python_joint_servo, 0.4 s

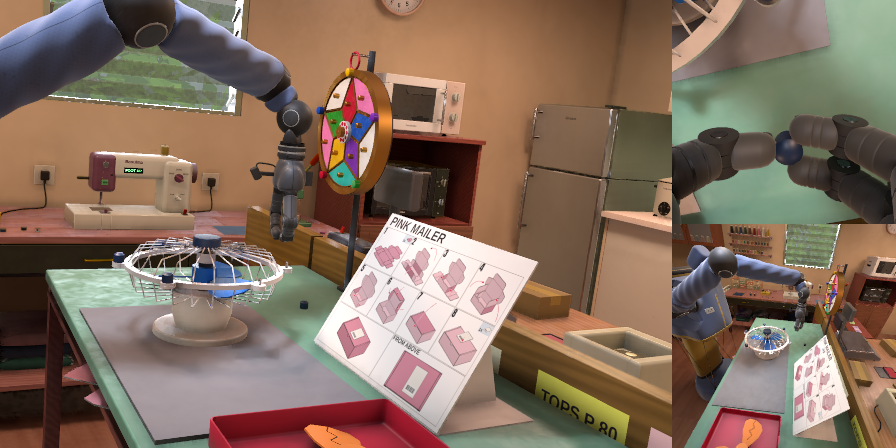R joints 126 4 -122 77 -70 41 69, 857 69 1028, 0 0 -100, -1 100 0, 7, tips 0 -16 158, 15 13 160, -15 14 160. Torso joints 533. Base. Camera 639 -1498 1333, 20 97 -16, 98 -19 10
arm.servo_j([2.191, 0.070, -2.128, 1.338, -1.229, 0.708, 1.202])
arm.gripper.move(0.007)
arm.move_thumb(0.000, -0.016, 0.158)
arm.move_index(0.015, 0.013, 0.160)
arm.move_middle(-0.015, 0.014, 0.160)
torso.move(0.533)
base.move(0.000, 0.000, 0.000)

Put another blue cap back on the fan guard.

arm.servo_j([2.241, 0.209, -2.142, 1.424, -1.274, 0.694, 1.275])
arm.gripper.move(0.000)
arm.move_thumb(0.000, -0.013, 0.157)
arm.move_index(0.015, 0.010, 0.159)
arm.move_middle(-0.015, 0.010, 0.159)
torso.move(0.531)
